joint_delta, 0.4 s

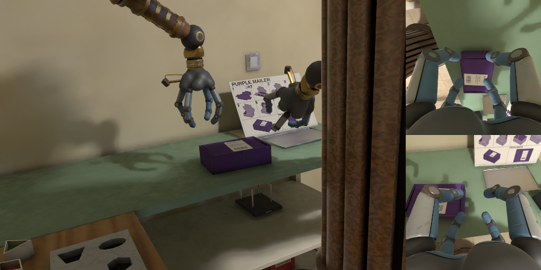R joints 62 46 -122 137 -15 -90 -152, 577 -92 1026, 82 2 -57, -39 -71 -58, 71, tips 0 -45 179, 46 0 179, 0 45 179, -46 0 178. L joints 42 104 -117 111 94 -60 -69, 628 200 1048, 0 0 -100, 69 72 0, 86, tips 0 53 179, 53 0 179, 0 -52 179, -53 0 179. Torso joints 466. Base. Camera -524 498 1299, 94 -25 -25, -28 -96 -9

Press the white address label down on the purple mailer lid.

R501500500499500501500501t500500500i500500500m500500500r500500500 L476489497492487497518476t500487500i487500500m500513500r513500500 B500500500
